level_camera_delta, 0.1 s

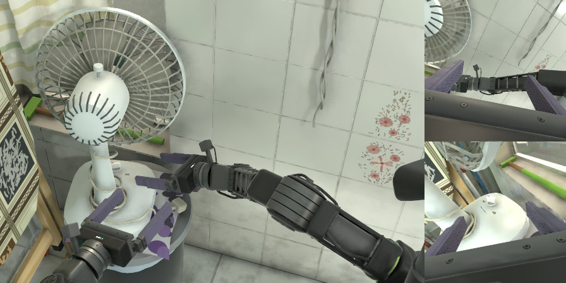R -127 1418 1180, -84 35 41, 49 20 85, 106. L -120 1140 859, 50 7 86, 84 -25 -47, 110. Camera 1928, 1 74 67, 100 -2 0

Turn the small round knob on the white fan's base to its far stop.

R500500501500500500504 L500500500500500500500
